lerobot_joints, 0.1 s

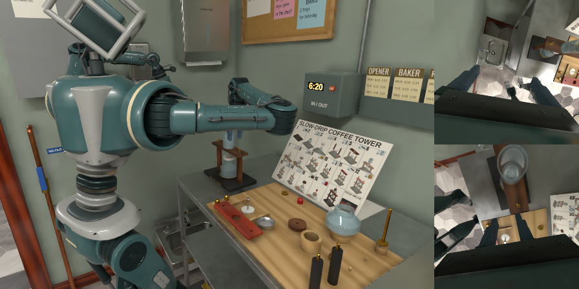R joints 84 48 -76 106 -91 90 -8, 465 -180 244, 8 15 -98, 91 -42 1, 37. L joints 136 46 -130 97 -60 66 -164, 511 226 348, 24 -19 -95, -40 -91 9, 110. Torso joints 441. Base. Camera -385 -721 566, 76 56 -33, 59 -81 -2
{"right_j1.pos": 83.5, "right_j2.pos": 48.4, "right_j3.pos": -75.8, "right_j4.pos": 105.8, "right_j5.pos": -90.6, "right_j6.pos": 90.3, "right_j7.pos": -8.3, "right_grip.pos": 34, "left_j1.pos": 136.0, "left_j2.pos": 45.6, "left_j3.pos": -130.1, "left_j4.pos": 97.3, "left_j5.pos": -60.2, "left_j6.pos": 65.5, "left_j7.pos": -164.0, "left_grip.pos": 100, "t1.pos": 441.4, "forward.pos": 0.0, "left.pos": 0.0, "turn_left.pos": 0.0}

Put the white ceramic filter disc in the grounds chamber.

{"right_j1.pos": 79.8, "right_j2.pos": 59.7, "right_j3.pos": -75.6, "right_j4.pos": 115.7, "right_j5.pos": -90.8, "right_j6.pos": 88.3, "right_j7.pos": -9.9, "right_grip.pos": 24, "left_j1.pos": 136.0, "left_j2.pos": 45.6, "left_j3.pos": -130.1, "left_j4.pos": 97.3, "left_j5.pos": -60.3, "left_j6.pos": 65.5, "left_j7.pos": -163.9, "left_grip.pos": 100, "t1.pos": 441.4, "forward.pos": 0.1, "left.pos": 0.2, "turn_left.pos": 0.0}
